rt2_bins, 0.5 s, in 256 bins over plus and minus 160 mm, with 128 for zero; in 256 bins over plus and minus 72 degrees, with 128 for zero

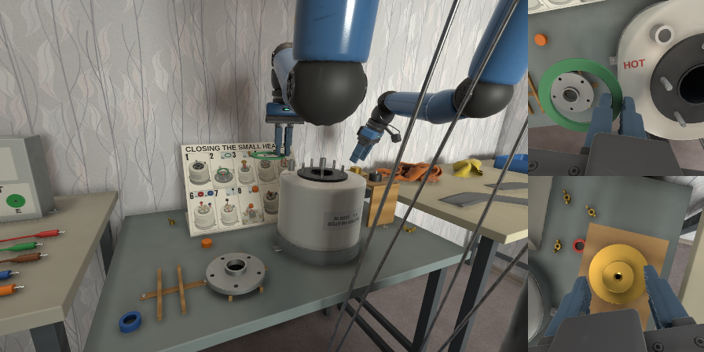R 554 -288 214, 34 15 -93, 40 -92 0, 62. L 410 114 283, 1 1 -100, -33 -94 -1, 13. Base. Camera -169 406 394, 89 -37 -27, -38 -93 2

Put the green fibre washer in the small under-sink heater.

0 128 128 128 128 128 128 87 108 29 126 128 128 129 231 128 128 128
